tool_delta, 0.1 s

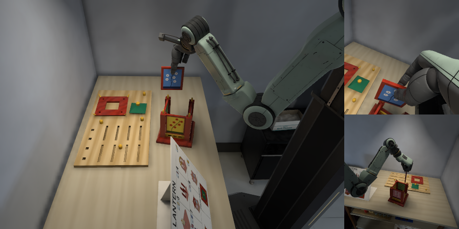R 24 510 874, -22 98 4, 8 -2 100, 0, tips 19 44 149, 22 66 151, 8 53 78, -13 51 69. Base. Camera 846, 2 66 75, 100 -3 0

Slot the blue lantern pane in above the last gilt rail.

R477508497497499517500t501508498i502491498m500500500r500500500 B500500500
